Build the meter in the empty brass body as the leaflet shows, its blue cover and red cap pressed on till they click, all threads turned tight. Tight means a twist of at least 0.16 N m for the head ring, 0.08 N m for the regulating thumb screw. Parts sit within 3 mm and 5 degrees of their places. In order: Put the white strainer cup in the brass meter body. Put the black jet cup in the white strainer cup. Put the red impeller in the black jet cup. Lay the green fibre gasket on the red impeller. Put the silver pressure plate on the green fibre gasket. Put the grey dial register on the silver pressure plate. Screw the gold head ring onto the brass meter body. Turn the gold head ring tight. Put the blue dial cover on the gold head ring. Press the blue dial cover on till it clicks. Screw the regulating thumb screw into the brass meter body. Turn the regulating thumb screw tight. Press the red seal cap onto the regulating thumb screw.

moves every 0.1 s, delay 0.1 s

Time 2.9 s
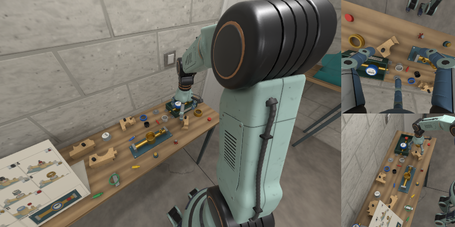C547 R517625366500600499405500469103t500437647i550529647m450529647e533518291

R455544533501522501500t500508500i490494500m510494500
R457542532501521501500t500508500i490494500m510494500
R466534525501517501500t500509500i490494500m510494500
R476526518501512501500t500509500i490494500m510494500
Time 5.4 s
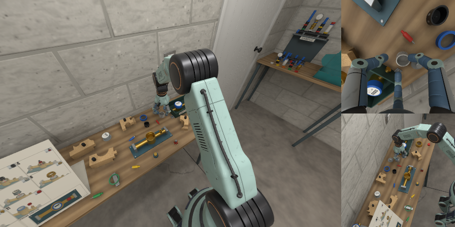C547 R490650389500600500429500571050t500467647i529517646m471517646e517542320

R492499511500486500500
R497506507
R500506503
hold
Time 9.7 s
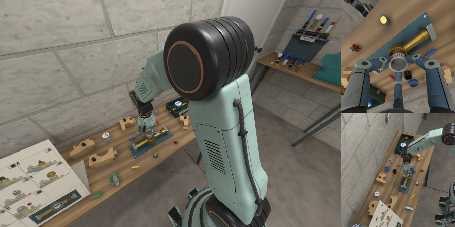C547 R474643342500600500415500552037t500474646i523514646m476514646e516523292

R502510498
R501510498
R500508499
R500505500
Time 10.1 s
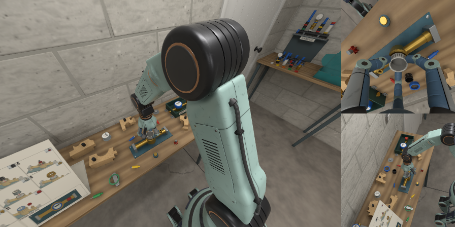C547 R474647341500600500415500552037t500474646i523514646m476514646e515524294

hold
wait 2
R500500500t500504498i495497498m505497498
Rt500501500i499500500m501500500
Rt500498500i502501500m498501500
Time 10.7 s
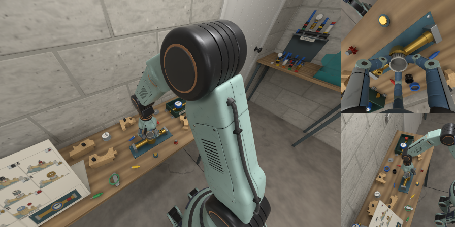C547 R474647341500600500415500552038t500474646i523514646m476514646e515524294

Rt500496500i503502500m497502500
Rt500497500
Rt500497500
hold
hold
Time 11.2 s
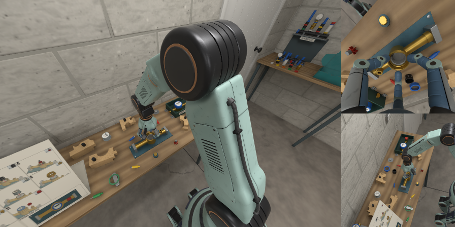C547 R474647341500600500415500552045t500470647i526516646m473516646e515524294

hold
hold
R499491504500501500500t500502500i498499500m502499500
R496483511500502500500t500506498i494496498m506496498
R489487528500506500500t500502500i499499500m501499500
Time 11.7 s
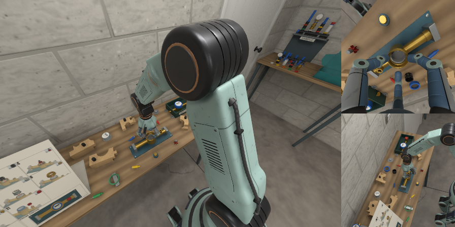C547 R473643343500600500416500554042t500471646i525515646m475515646e516523294

R483497544500509500500t500504499i495497499m505497499
R481507551500511500500t500498501i502501501m498501501
R482513548500511500500i502501501
R486513537500509500500t500497501
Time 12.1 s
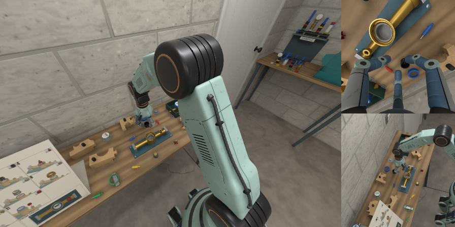C547 R466645363500600499425501566040t500472646i524514646m476514646e509534306

R490511525501507501500
R495510515501504501500
R499509508
R501505503
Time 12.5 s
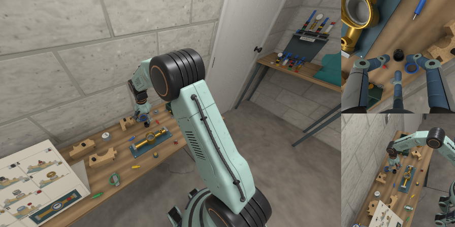C547 R463649371500600499429501571042t500471647i525515646m475515646e506539311

hold
hold
hold
R499505500
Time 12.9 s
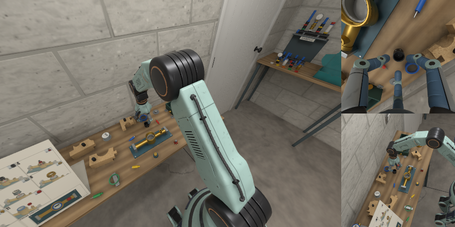C547 R463650371500600500429500570042t500471647i525515646m475515646e506540312

R499511500
R499518501
R499520501
R500517500
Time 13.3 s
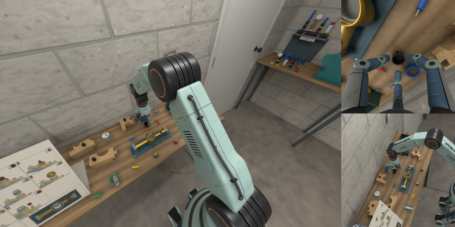C547 R463656372500600500429500570042t500471647i525515646m475515646e505542313

R500512500
R500507500
hold
R500501500
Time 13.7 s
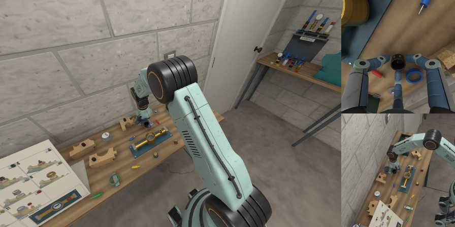C547 R463660372500600500429500570042t500471647i525515646m475515646e504545315

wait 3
Rt500505500i496498500m504498500
R500499500
Rt500505500i496498500
Rt500505500i496498500m504498500
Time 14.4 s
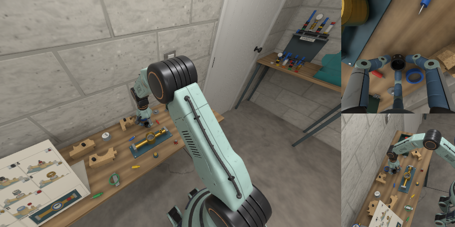C547 R463660372500600500429500570035t500475647i522513646m478513646e504545315

Rt500505500i496497500m503498500
Rt500501500i499499500m500499500
R499499500t500504498i495497498m504497498
R500496500500501500500t500507496i491494495m509495496
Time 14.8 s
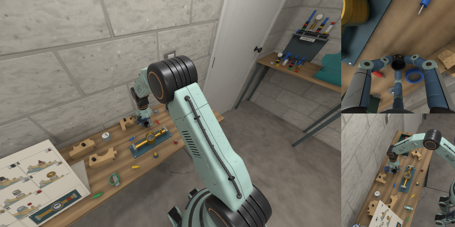C547 R463660372500600500429500570032t500477647i521512647m479513647e504545315

R501484498t500509496i489493495m511494495
R502471493500502500500
R507460478500506500500
R514458462500509500500
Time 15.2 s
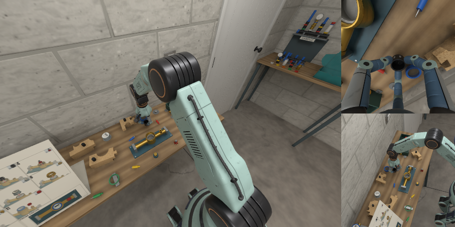C547 R463653370500600500430500572030t500478646i520512646m479512646e505541312

R519471449500511500500
R521487444499511500500
R517496452499509499500
R511500468499507499500
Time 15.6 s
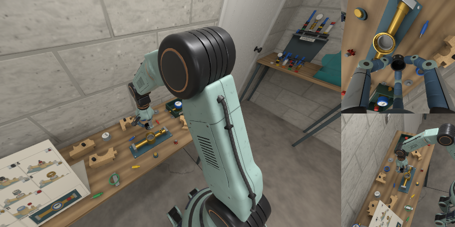C547 R471641350499600501442499581030t500478646i520512646m479512646e514525296

R506505484499504500500
R502507495
hold
R500502500
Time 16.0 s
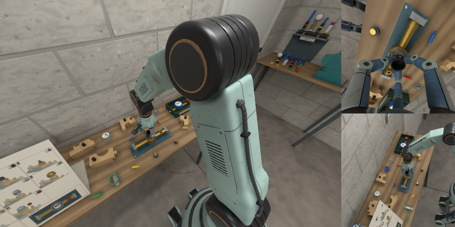C547 R474642341499600500447500585030t500478646i520512646m479512646e517522292

hold
hold
hold
R500505500
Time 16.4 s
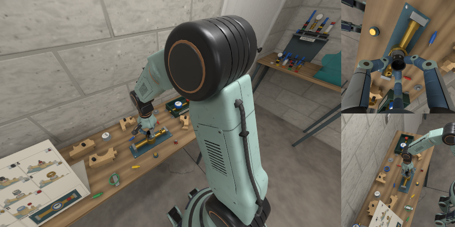C547 R474643341500600500447500585030t500478646i520512646m479512646e517522292

R500510500
R500512500
R500509500
R500505500
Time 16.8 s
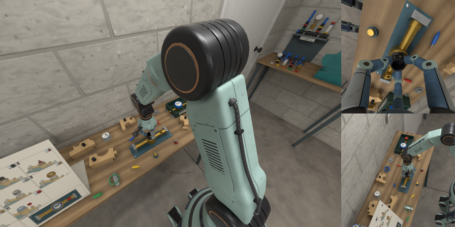C547 R474647341500600500447500585030t500478646i520512646m479512646e515524293

hold
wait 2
Rt500504499i495497498m505497498
Rt500501500i499500500m501500500
Rt500498500i502501500m498501500
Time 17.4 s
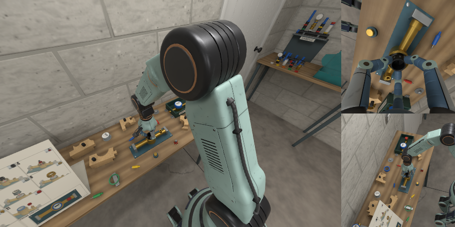C547 R474647341500600500447500585031t500477647i520512646m479512646e515524294

Rt500497500i503502500m497502500
hold
Rt500498500
Rt500498500m500499500
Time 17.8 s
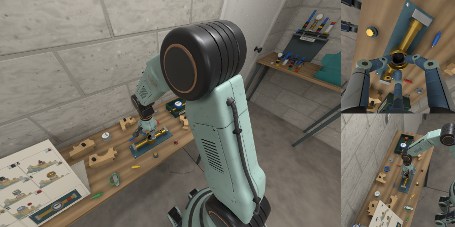C547 R474647341500600500447500585037t500475647i523514646m476514646e515524294

Rt500498500i501500500m500499500
Rm500500501
Rm500501500
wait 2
R506490499500501500500t500505500i496497500m504498500
R516482498m508495500
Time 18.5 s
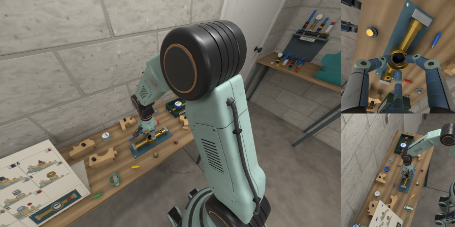C547 R474647341500600500447500585039t500473647i524514647m477514646e515524294

R536485495500503500500t500505500i496498500m503498500
R553494493500505500500t500505500i496498500m504497500
R560503493500505499500t500505500i496498500m503498500
R558508493500505499500t500503499i496498499m505497499
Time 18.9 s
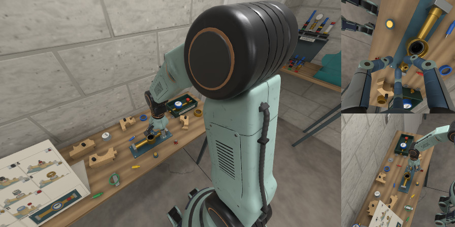C547 R491642339499600500452499588026t500480647i519511647m482511646e523518288

R546510494500505499500t500501500i498499500m502499500
R532509496500504499500t500503499i496498499m503498499
R518509500t500499500i501500500m499500500
R507509503t500500501i500500501
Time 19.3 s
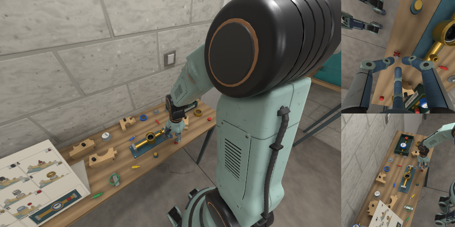C547 R509646337499600500458500591018t500483646i515509646m486508646e530516285

R502506502t500499501i501500501m499501501
hold
hold
hold
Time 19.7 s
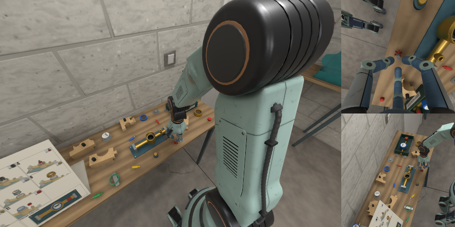C547 R510648338500600500458500591020t500482647i516509647m484509647e529517287

R500506501
R500511502
R500517502
R501520501
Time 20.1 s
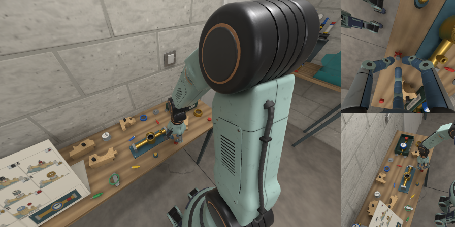C547 R510651338500600500458500591020t500482647i516509647m484509647e529518289

R501517500
R500512500
R500507500
R500504500
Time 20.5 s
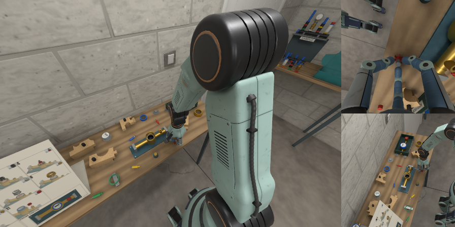C547 R511658338500600500458500591020t500482647i516509647m484509647e526521295

hold
hold
hold
R500498501t500506500i495497500m505497500
hold
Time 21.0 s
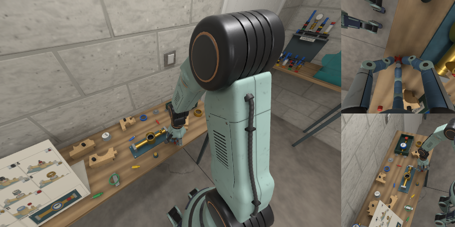C547 R511658338500600500458500591020t500482647i516509647m485509647e526521296

Rt500506500i495497500m505497500
R499499500t500506500i494497500m505497500
Rt500502499i497499499m502499499
R500500500t500504497i493496496m506496496
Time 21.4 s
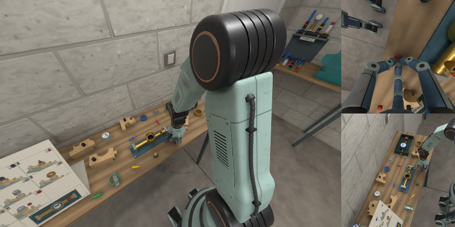C547 R510658338500600500458500591009t500488648i511507648m489507648e526521295

R500499500t500507495i490494493m511494493
R500496500t500509495i488493492m512493492
R496484500500501500500m511494494
R489472501500502500500i489494494m511494494
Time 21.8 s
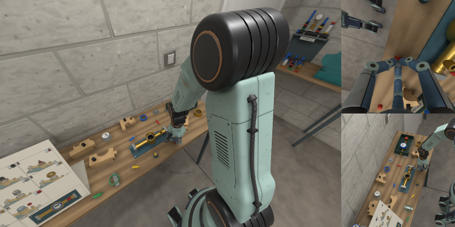C547 R510656338500600500458500591007t500489646i510505646m490506646e526521295

R469466502500505500500
R449466504500508500500
R437474506499509500500
R436484506499509501500
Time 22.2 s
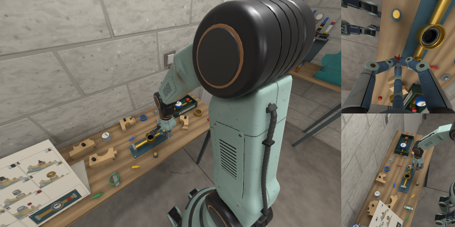C547 R494642340500600500466500594007t500489646i510505646m490506646e526518287

R448492504500508501500
R464497503500506501500
R482503502
R495506501500501501500
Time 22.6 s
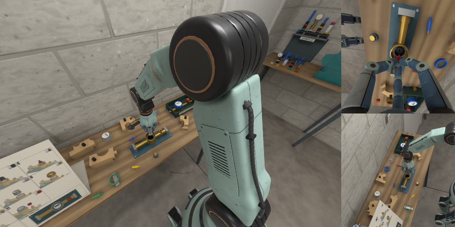C547 R474639341500600500476500597007t500489646i510505647m490506646e518521291

R500504500
hold
hold
hold
R501506500
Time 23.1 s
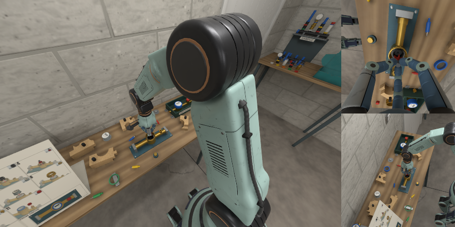C547 R474640341500600500476500597007t500489646i510505647m490506646e517522291

R501512500
R500517500
R500519500
R500515500
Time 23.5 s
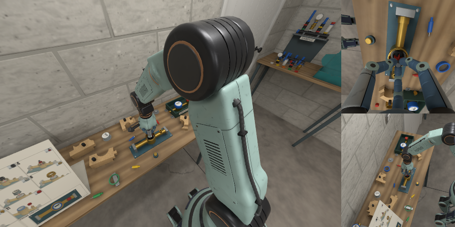C547 R474645341500600500476500597007t500489646i510505647m490506646e516523293

R500510500
R500505500
hold
hold
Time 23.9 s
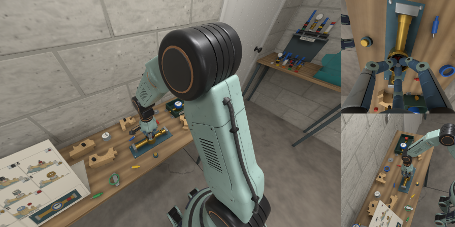C547 R474650341500600500476500597007t500489646i510505647m490506646e514525295

Rt500506497i492496495m508495495
Rt500502499i497498499m503498499
Rt500499500i501501500m499501500
Rt500497500i503502500m497502500
Rt500497500
Ri502501500
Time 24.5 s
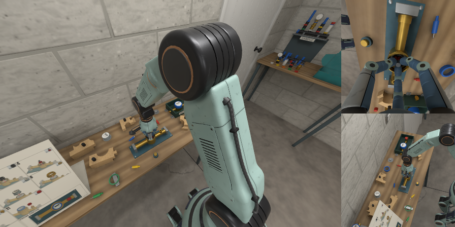C547 R474650341500600500476500597012t500486646i512507647m488507646e514525295

Rm498501500
Rm497501501
Rm497502501
Ri502501500
Rm497502501
hold
Rm496502501
R499499499i502501501
R496490495
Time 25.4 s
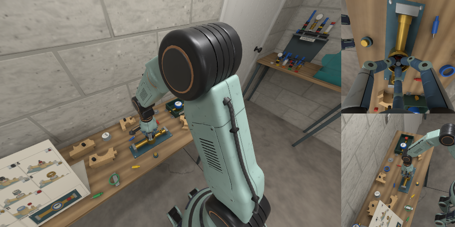C547 R474650341500600500476500597014t500485646i514507646m487508646e514525295

R490481487
R477483470500501500500t500499500m501500500
R466493454500503500500i499500500m502499500
R460502448499504500500
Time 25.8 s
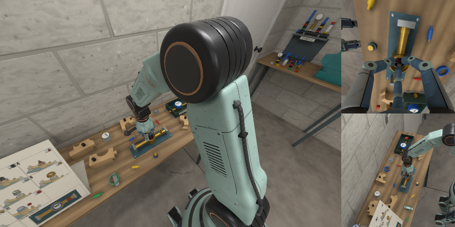C547 R467644332500600501478499597018t500484646i515508647m484509647e514522288

R459507447499504500500
R459509447499505500500
R460509447499505501500
R460509448499504501500
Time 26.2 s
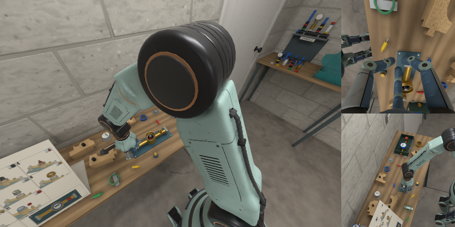C547 R452646312501600500483500599017t500484646i514508647m486508647e507523284

R463509450499504501500
R470508460499504501500
R479508472
R491509488500501500500
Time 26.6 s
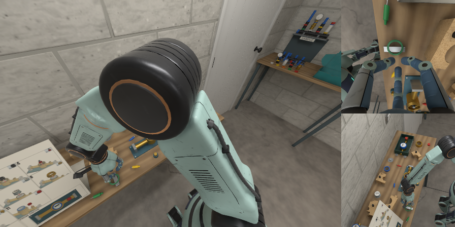C547 R437649292500600500489500599017t500484646i514508647m486508647e498526278

R500509498
R502506502
R501502501499500501500
hold
